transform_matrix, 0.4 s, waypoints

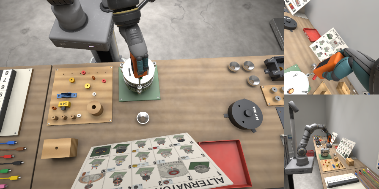R 405 376 298, 0 0 -100, 92 40 0, 36, tips 13 14 104, 18 62 105, 4 63 105. Base. Camera 642 403 674, -35 -2 -94, -10 100 1
matrix: -0.400 0.917 0.000 0.405 0.917 0.400 -0.002 0.376 -0.002 -0.001 -1.000 0.298; gripper: 0.036; thumb: 0.013 0.014 0.104; index: 0.018 0.062 0.105; middle: 0.004 0.063 0.105
base: 0.000 0.000 0.000

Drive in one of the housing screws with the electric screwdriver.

matrix: -0.400 0.917 0.001 0.406 0.917 0.400 -0.002 0.374 -0.002 0.000 -1.000 0.294; gripper: 0.021; thumb: 0.016 0.048 0.093; index: 0.017 0.040 0.098; middle: 0.003 0.050 0.101
